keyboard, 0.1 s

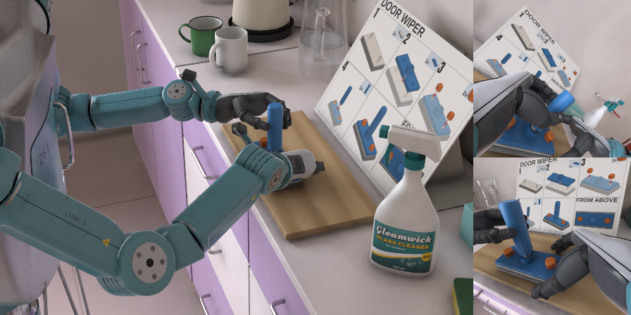R 74 865 1244, -23 71 67, 94 0 33, 87, tips 15 -4 124, 21 98 126, 4 98 125. L 58 787 1297, 49 2 -87, -87 4 -49, 24, tips 17 -27 124, 22 -66 125, 5 -66 125. Base. Camera 1710, -1 55 83, 100 2 0

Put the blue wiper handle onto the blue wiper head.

R> f1 L> x15
